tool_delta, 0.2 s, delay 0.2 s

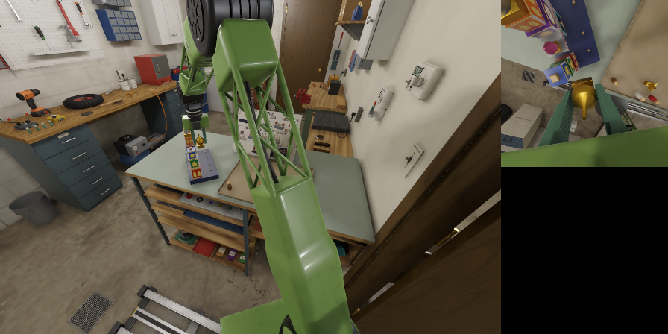R -245 446 763, 0 100 0, 96 0 27, 37. Base. Head -14 38. Camera 691, 0 61 79, 100 0 0

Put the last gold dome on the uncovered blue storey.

R526447497500501490490 B500500500 E500500
